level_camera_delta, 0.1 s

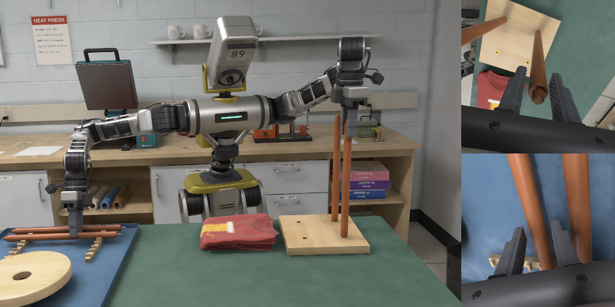R -472 517 1125, 1 94 -34, -2 34 94, 31. L 302 226 1068, 0 100 0, 12 0 -99, 29. Base. Camera 553, -1 25 97, 100 3 0

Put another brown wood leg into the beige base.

R501507497500500500500 L500499500500439500500
